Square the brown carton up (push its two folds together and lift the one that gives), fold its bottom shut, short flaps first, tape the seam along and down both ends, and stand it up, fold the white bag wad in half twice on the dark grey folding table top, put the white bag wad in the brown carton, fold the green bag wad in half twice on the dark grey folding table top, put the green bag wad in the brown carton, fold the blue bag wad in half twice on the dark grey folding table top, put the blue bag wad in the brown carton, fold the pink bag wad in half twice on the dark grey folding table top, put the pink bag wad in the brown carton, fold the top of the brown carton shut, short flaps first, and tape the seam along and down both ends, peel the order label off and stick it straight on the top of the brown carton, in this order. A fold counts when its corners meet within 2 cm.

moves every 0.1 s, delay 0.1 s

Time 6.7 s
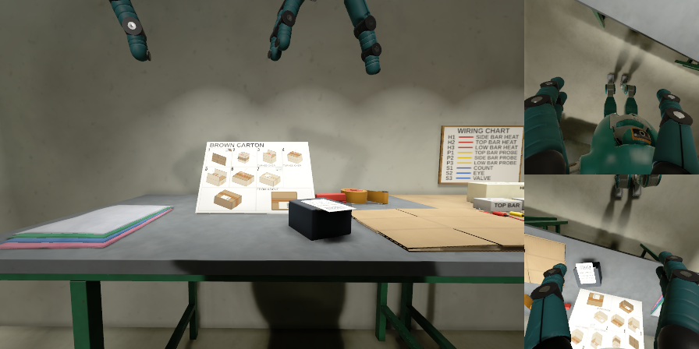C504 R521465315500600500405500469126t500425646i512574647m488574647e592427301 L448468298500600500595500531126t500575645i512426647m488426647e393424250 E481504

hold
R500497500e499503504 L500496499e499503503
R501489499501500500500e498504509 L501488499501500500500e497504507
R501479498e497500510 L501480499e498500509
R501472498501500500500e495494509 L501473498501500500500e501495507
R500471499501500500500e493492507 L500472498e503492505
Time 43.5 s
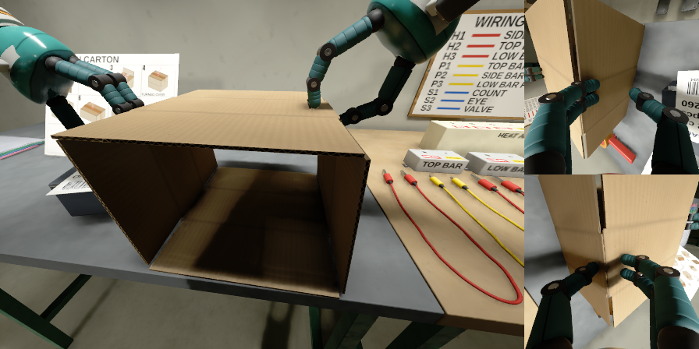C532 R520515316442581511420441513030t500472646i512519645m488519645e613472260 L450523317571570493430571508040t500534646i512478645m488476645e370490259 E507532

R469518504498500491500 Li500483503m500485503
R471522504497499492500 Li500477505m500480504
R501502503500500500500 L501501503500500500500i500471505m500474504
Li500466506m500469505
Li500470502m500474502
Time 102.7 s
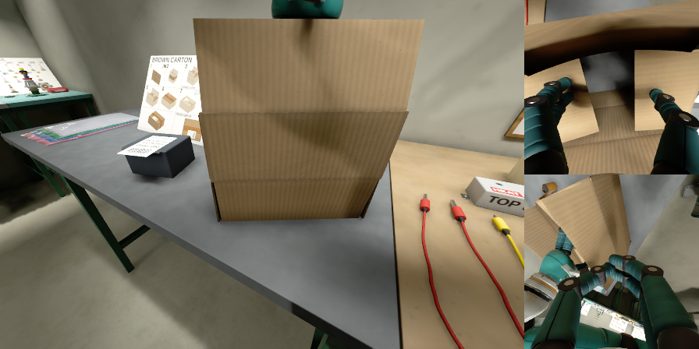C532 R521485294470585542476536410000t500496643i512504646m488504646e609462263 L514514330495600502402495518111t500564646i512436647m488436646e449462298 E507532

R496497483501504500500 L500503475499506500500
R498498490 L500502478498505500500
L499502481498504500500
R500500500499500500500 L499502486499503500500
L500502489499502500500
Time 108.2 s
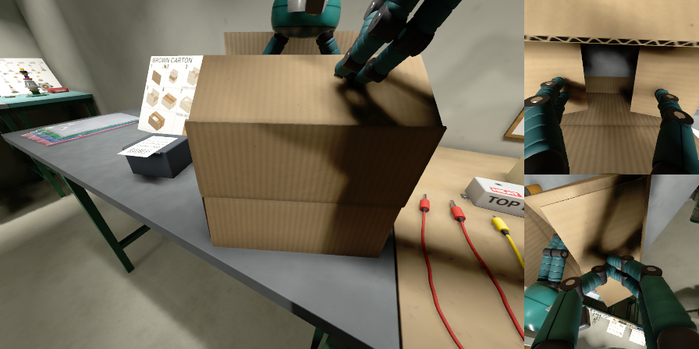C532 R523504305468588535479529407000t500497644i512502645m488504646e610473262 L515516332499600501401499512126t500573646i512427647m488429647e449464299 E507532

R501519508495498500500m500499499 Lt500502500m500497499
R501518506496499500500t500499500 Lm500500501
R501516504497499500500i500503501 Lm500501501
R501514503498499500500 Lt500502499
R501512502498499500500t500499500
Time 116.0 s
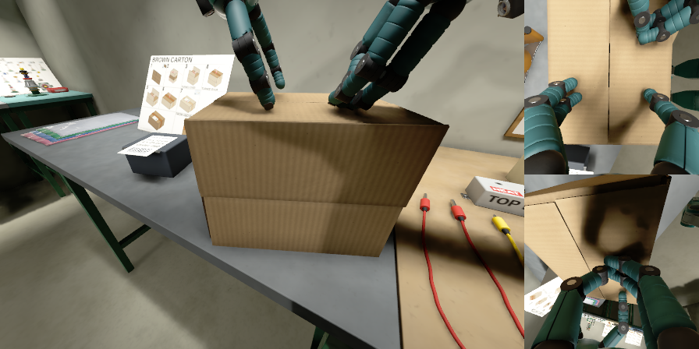C532 R524509308467591526482521404000t500498643i512499643m488502645e609476263 L503507321540591497487503401088t500555646i512444647m488453647e411469295 E507532

R520462497498509499500i500525504m500528502 L503459508m500491502
R535476497497511498500t500482501i500519501 L517472519498498500500t500504499m500485498
R549489498496511498500 L531483528498496500500m500485497
R556495499496511499500 L538487533499495500500
R557496498496512499500 L539487533500495500500t500501500
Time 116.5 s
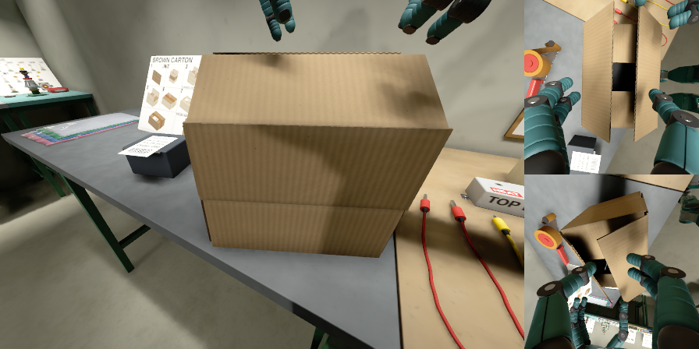C532 R540492307473592528468519407046t500468645i512531647m488532647e616465256 L509488328541591496490501401105t500563645i512438647m488443648e422458297 E507532

R557496497496512498500 L539488533501496500500m500497499
R551496497497510498500 L535490530501496500500
R538499499497507499500 L526494523
R526500500498505499500 L517497517500497500500
R520500500498505499500e506493487 L513497514
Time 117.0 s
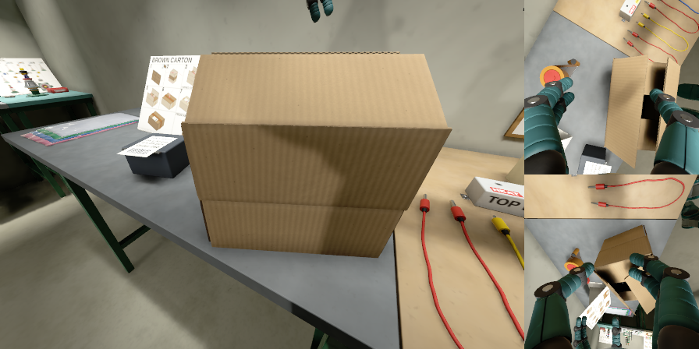C532 R567489305480594527451514414050t500466646i512533647m488532647e627461239 L528481343541591499496500400109t500564645i512438647m488437647e451451297 E507532

R520499499498505499500e506494487 L514496514501498500500
R524499499498505500500e505496487 L514497512501498501500
R537498499498507500500e507494481 L509500507e531493487
R551496498497510499500 L503501502e508498497
R556496498496512499500 Le499502502
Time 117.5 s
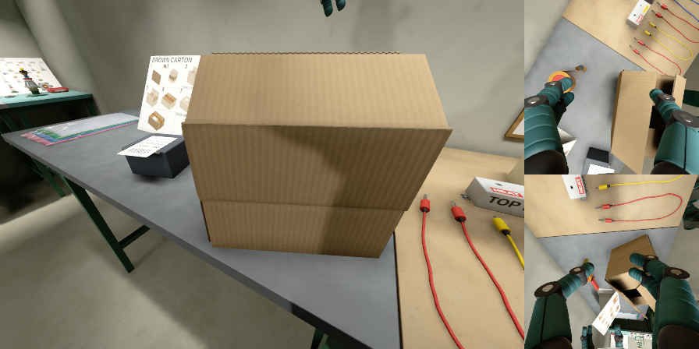C532 R582487305483595526442512419050t500466646i512533647m488532647e630458230 L535478349541591500499501400110t500564645i512438647m488437647e470445289 E507532

R556494498497512499500
R557495498496511499500
R558496498496511499500
R558495498496512500500
R557495498497512500500
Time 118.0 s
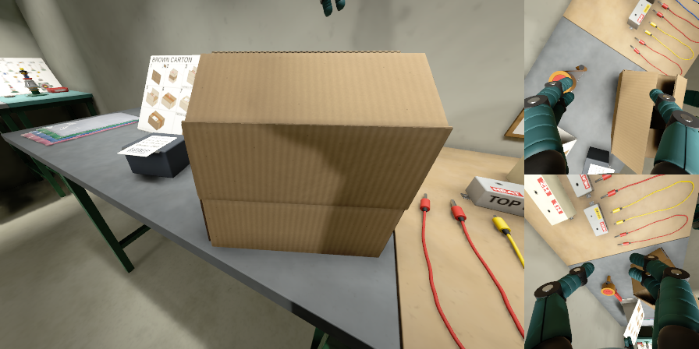C532 R613484303489597523426508433050t500466646i512533647m488532647e633454221 L535478349540591501500501400110t500564645i512438647m488437647e470446290 E507532

R557495498497512499500
R557495498496512499500
R557495498496512500500
R554495499497511500500
R533497500498507500500
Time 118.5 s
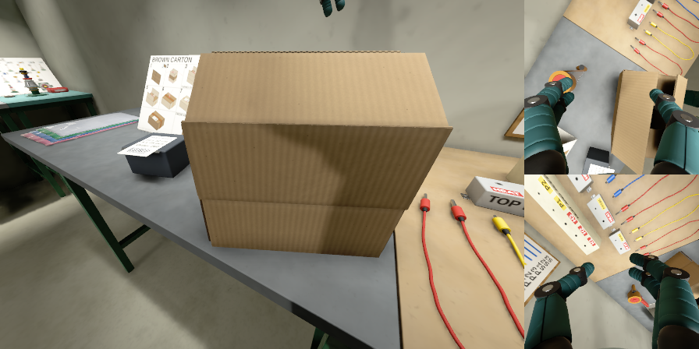C532 R642481301493598518414503449050t500466646i512533647m488533647e632454224 L535478350541591501500501400110t500564645i512438647m488437647e470446290 E507532

R510500500
hold
hold
R500500501500500499500
hold
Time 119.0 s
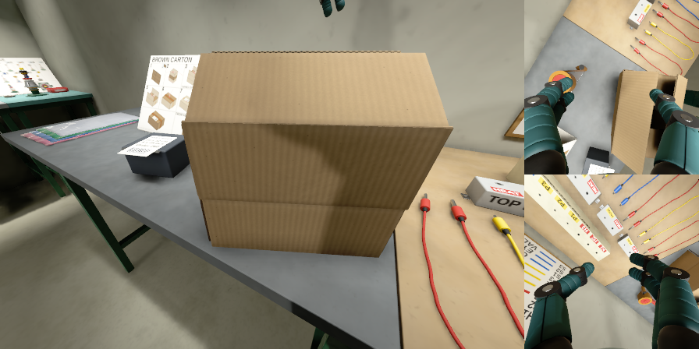C532 R653480301494598517410502456050t500466646i512533647m488533647e631453227 L534478350541591501500501400110t500564645i512438647m488437647e470446290 E507532

L501502500
hold
L501501500
hold
hold
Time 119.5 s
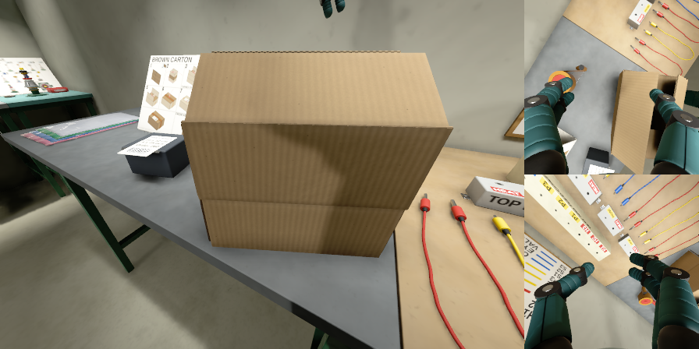C532 R653480301494598517410502456050t500466646i512533647m488533647e631453227 L535479350541591501500501400110t500564645i512438647m488437647e471446290 E507532

hold
B501501503
B504503511
B507505522
B511508535
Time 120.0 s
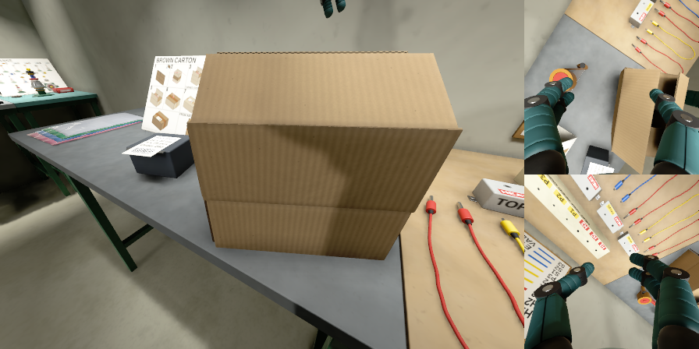C532 R653480301494598517410502456050t500466646i512533647m488533647e631453226 L535478349540591501500501400110t500564645i512438647m488437647e472446290 E507532

B515512546
B518514555
B520516563
B522518570
B523520574
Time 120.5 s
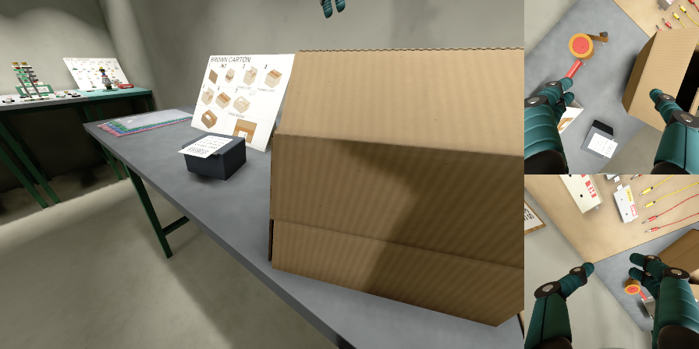C532 R653480301494598517410502456050t500466646i512533647m488533647e632453222 L535479350540591501500501400110t500564645i512438647m488437647e474446289 E507532

B524520576
B524520577
B523520576
B522519572
B521517567
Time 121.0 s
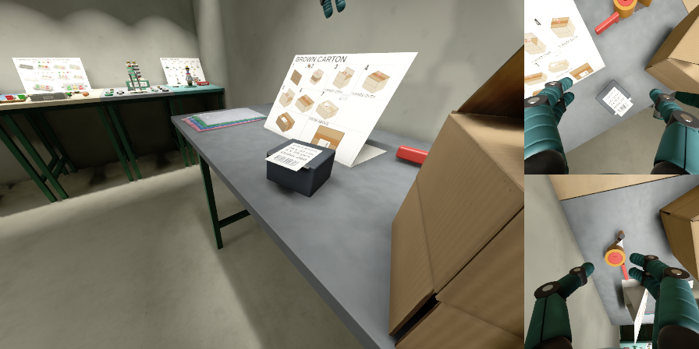C532 R653480301494598516410502456050t500466646i512533647m488533647e632453222 L535479350541591501500501400110t500564645i512438647m488437647e474446289 E507532

B519515560
B516513552
B513510542
B510508530
B506505518
